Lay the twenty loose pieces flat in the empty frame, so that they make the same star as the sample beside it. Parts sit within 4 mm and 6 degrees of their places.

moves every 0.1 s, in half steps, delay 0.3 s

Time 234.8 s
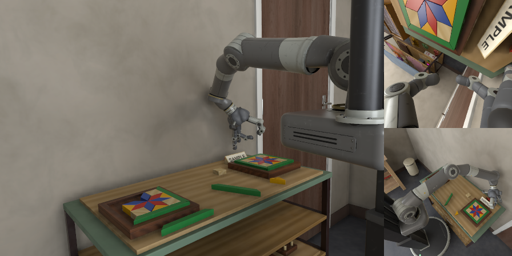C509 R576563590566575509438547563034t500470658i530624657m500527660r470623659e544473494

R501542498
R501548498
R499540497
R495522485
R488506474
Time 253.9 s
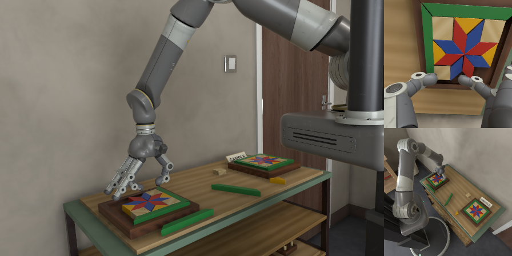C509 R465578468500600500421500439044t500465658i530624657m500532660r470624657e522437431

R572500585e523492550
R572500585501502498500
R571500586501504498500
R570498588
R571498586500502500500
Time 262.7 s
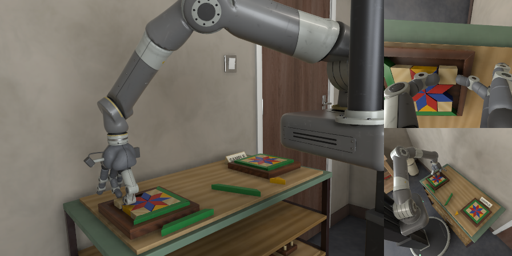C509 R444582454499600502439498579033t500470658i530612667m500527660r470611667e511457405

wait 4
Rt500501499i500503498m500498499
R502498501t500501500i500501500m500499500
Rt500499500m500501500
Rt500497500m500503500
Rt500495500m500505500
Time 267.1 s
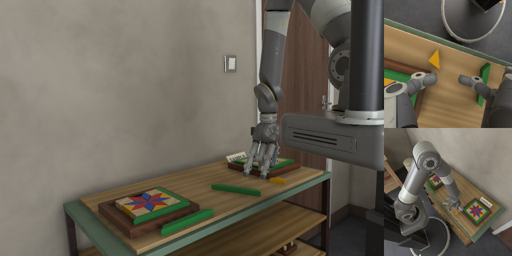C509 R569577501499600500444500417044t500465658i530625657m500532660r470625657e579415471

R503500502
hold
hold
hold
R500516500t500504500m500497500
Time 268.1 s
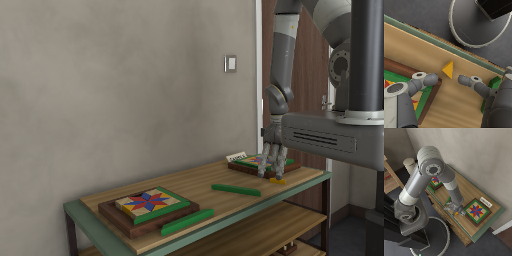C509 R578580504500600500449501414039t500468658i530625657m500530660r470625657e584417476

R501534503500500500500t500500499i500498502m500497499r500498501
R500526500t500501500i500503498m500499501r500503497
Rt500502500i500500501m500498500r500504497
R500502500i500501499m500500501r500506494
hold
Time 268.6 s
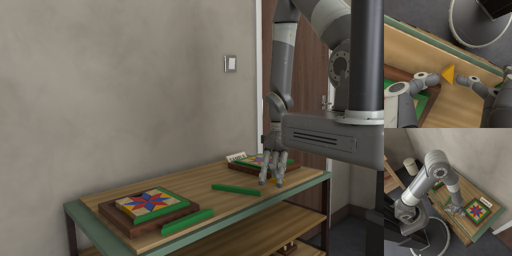C509 R578587505500600500450500413033t500470658i530623658m500526659r470619662e584422481

Rm500501500r500503497
hold
hold
Rt500505500m500495500
hold
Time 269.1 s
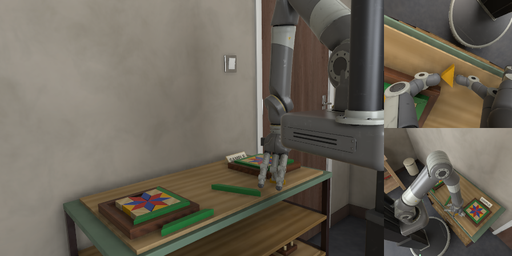C509 R578588505500600500450500413031t500472658i530624657m500526660r470625656e583423483

hold
Rt500503500m500495500
Rt500503500
Rt500498500m500499500
Rt500500499i500497502m500497499r500497503
Ri500495504m500497498r500494505
Rt500502499i500493506m500496499r500493506
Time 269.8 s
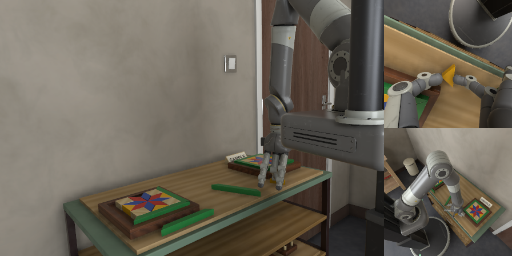C509 R578588505500600500450500413021t500476658i530624657m500521660r470625657e583423483

Ri500493505m500497499r500492506
Ri500492506r500492506
Rr500493505
R500490500i500496503
R500470500e499476476
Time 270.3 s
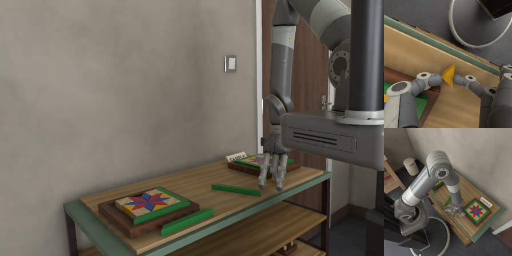C509 R578588505500600500450500413021t500475658i530616664m500520660r470616664e583423483

R494450499e497462456
R484436495
R457444485500510500500
R422470473498530499500
R398492467498544499500
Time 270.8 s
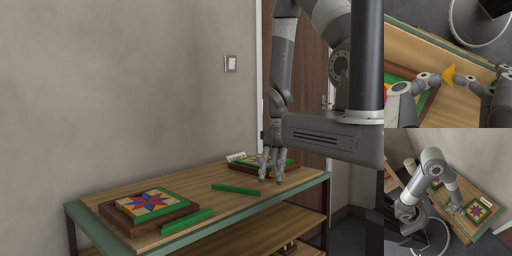C509 R577580504500600500450500413021t500475658i530611667m500520660r470611667e583418477

R392498466500550500500
R394500463500550500500
R394500463500550500500e418510450
R390500465499552502500e420514446
R389500462499552502500e429516444
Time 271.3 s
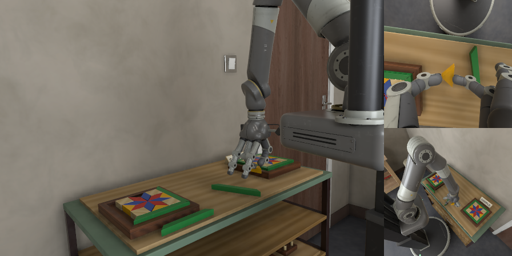C509 R553574497500600500423500436021t500475658i530611668m500520660r470611667e569413463

R392500461499552502500
R391500463500552500500
R388500464500552500500
R388500464501550503500
R391500463501552503500e443532432
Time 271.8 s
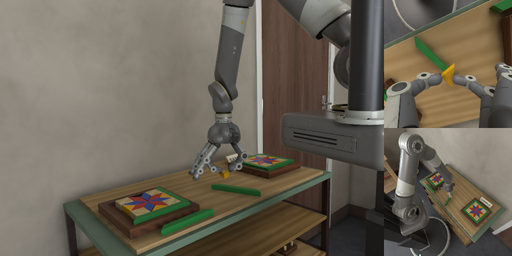C509 R523574486500600500402500482021t500475658i530611668m500520660r470611667e548417448

R391500463500552500500
R389500462500552500500
R391500463501552503500
R393498464501552503500
R393498464501550503500
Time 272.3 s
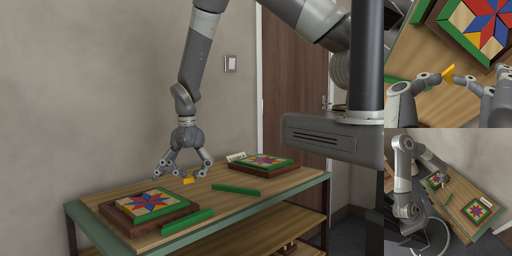C509 R492574476500600500405500532021t500475658i530611668m500520660r470611667e530426430

R401502467502546501500e462556448
R415504471502540501500e467554458
R430506476501530503500e475544475
R450510486499516502500e481536488
R469512493
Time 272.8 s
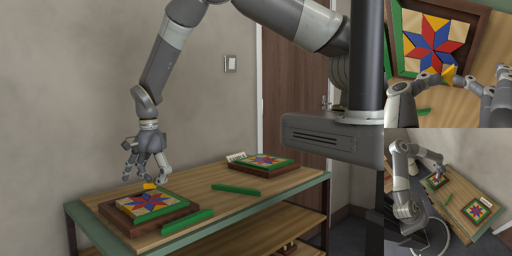C509 R463575467500600501430500572021t500475658i530611668m500520660r470611667e518441414

R486506496
hold
R502498501501500503500
hold
hold
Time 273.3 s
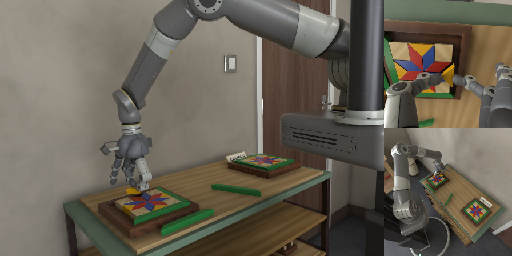C509 R453577463500600501438500579021t500475658i530611668m500520660r470611667e514450411

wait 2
R500502500
R500506500
R501510498
R500510500
R502510501
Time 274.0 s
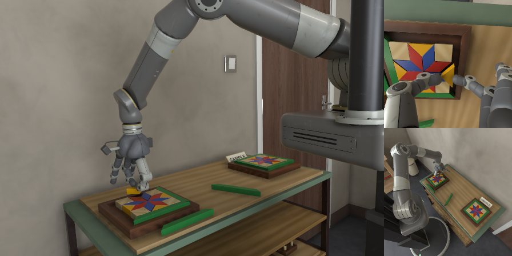C509 R453577463499600501438499579021t500475658i530611668m500520660r470611667e514449411

R502510501
R500512500
R500512500
R501510498
R503510499
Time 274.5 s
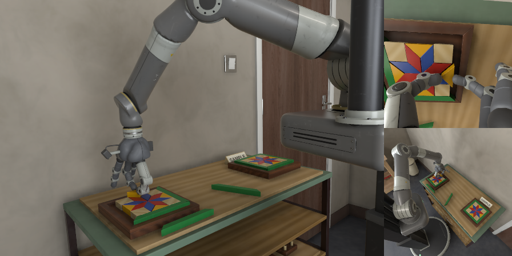C509 R453580463499600501438499579021t500475658i530611668m500520660r470611667e513451411

R504506498
R504502498
R505500496502500501500
hold
R504500498
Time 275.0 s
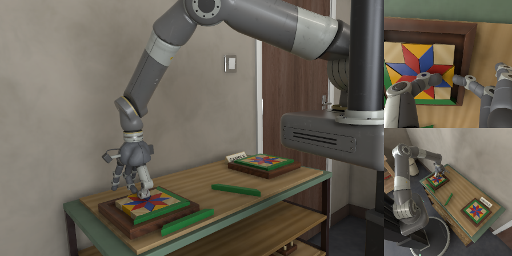C509 R453582463499600501438499579021t500475658i530611668m500520660r470611667e512452411

hold
hold
hold
hold
Rt500501499m500498499
Rt500500501m500499500
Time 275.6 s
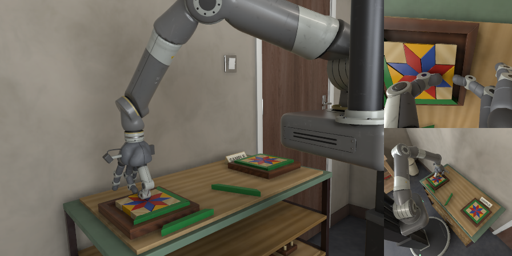C509 R454583462499600502438498579021t500475658i530611668m500520660r470611667e513451410

Rt500498500m500502500
Rt500497500m500503500
Rt500495500m500505500
Rt500495500
Rt500496500m500503500
Rt500497500
hold
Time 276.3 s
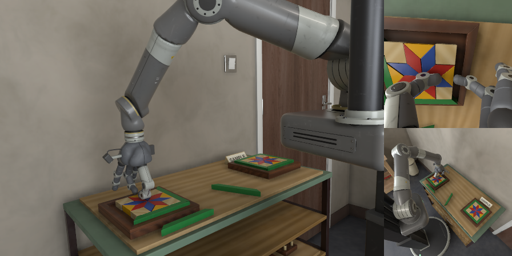C509 R454583462499600502438498579027t500473658i530611668m500523660r470611667e513451410

hold
R500498500t500500501
hold
R506490501500498500500t500501500i500502498m500501500r500502498
R517478506t500502500i500507495r500507495
R538474511500484500500i500510493r500510493
R559482518498462499500i500510493r500509493
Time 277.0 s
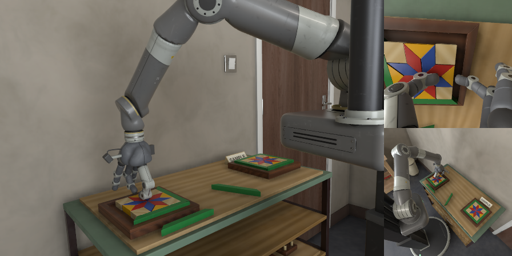C509 R454582462499600502438498579033t500469658i530611668m500525660r470611667e513451410

R579492525498444499500i500506495r500506495
R593496529499432497500i500503497
R600498529499426497500i500503497r500503498e541446556
R604498529498424499500e545448561
R606500530498424499500
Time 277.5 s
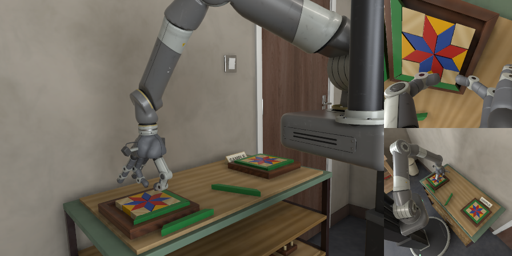C509 R467578466499600501420498560032t500471658i530622659m500526660r470622659e519440416

R603500531499424497500i500505496
R603498531499422497500r500501498
R603498531499422497500i500502498
R603500531501426498500r500503497
R601500530501426498500r500503497
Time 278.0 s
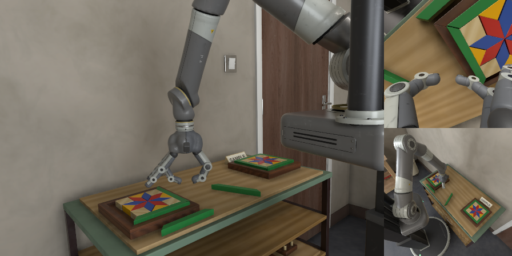C509 R495578474499600500400499491032t500471658i530622659m500526660r470623659e532426434

R592498526499432497500r500503497
R580498523498442499500r500503497
R564498518498456499500r500503497
R550498514501474498500r500503497e524492515
R532498508501488498500e511494505
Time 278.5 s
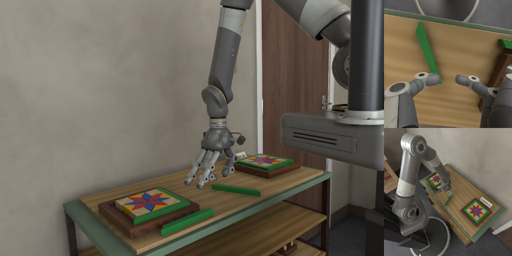C509 R525577483500600500436500423032t500471658i530624657m500526660r470620661e552417455

Rr500503497e504498500
Rr500503497
Rr500503497
hold
Rr500505496
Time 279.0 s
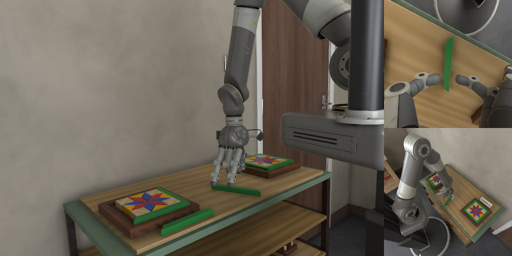C509 R535577486500600500451500413032t500471658i530624657m500526660r470618663e557416457

Rr500506495
hold
Rr500505496
R502508501m500499499r500506494
R502524501t500502499i500496503m500496498r500504497
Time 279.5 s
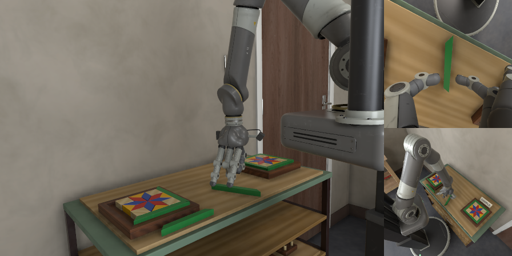C509 R535577486501600500451500413032t500471658i530624657m500526660r470618663e556416457

R500526500t500503500i500500499m500496500r500505496
R500514500t500501500i500501500m500499500r500504496
R500512500501502503500t500502500i500497503m500498500r500499500
R501526498t500499500i500502499m500499500r500502498
R502534501t500501499i500498502m500497499r500502498
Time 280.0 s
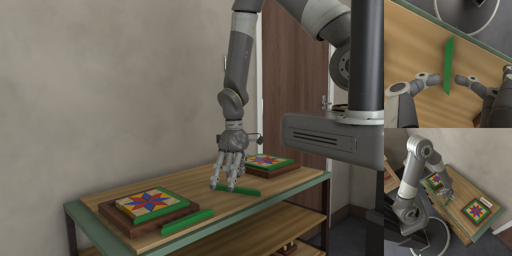C509 R535581486501600500450500413028t500472658i530622659m500523659r470622659e554418460

R500530500t500503500i500502498m500499501r500506495
R501520498t500502500i500500499m500498500r500504496
Rt500503500i500502498m500500501r500505495
Rt500501499i500501500m500498499r500502498
Rt500501500i500502499m500501500r500502498
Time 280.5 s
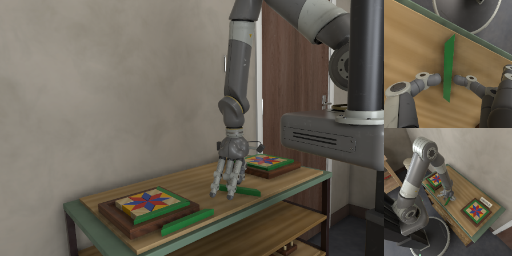C509 R535587486500600500450500414024t500474658i530622659m500521659r470620661e552423465

hold
hold
Rt500505500m500496500
hold
Rm500495500
Rt500504500m500495500
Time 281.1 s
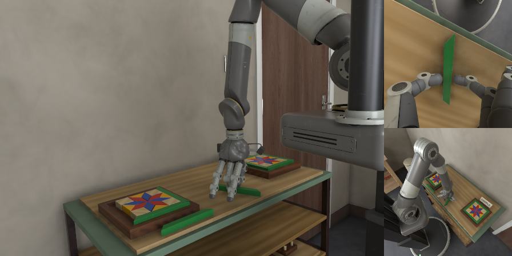C509 R535588486500600500450500414022t500476658i530625657m500521660r470624657e551424465

hold
Rt500498500m500500501
Rt500500499i500498501m500497498r500497503
Ri500496504r500495505
Rt500502499i500495504m500497498r500493506
Ri500497502m500497499r500493506
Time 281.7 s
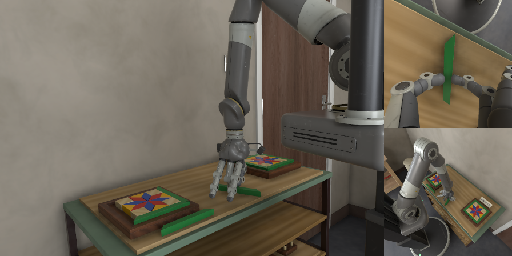C509 R535588486500600500450500414012t500481658i530625657m500516660r470624657e551424465

Ri500497502r500496503
Ri500495504r500496503
R500490500i500494505r500498501
R500470500r500497502
R496450500i500499501r500497502
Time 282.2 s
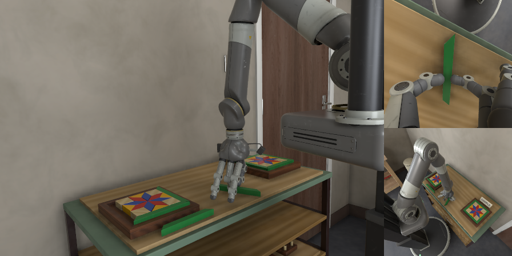C509 R535588486500600500450500414012t500480658i530618663m500515660r470617664e551424465

R489434498i500502498r500496502
R463440491500516500500i500504497e504466441
R425466484498544499500e462492439
R398488479498564499500i500499500
R389498478500574500500i500500499
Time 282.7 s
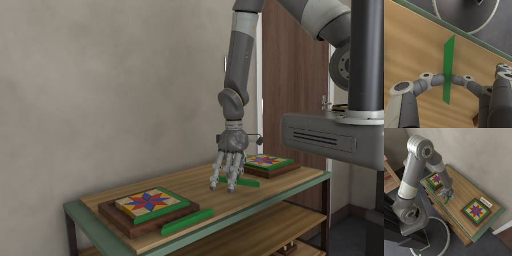C509 R534578486499600500450500414012t500480658i530613667m500515660r470612667e556417459

R390498477500576500500i500500499
R393500476500574500500i500496502
R392502478500574500500
R390500477500576500500e438544436
R392498478501576503500e441548435
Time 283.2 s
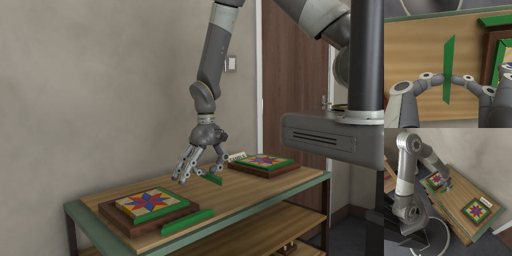C509 R508573480500600500410500456012t500480658i530615664m500515660r470610668e542420442

R393500476501574503500
R393500479502574501500
R395500480502574501500
R403502478501568503500
R416504481501558503500
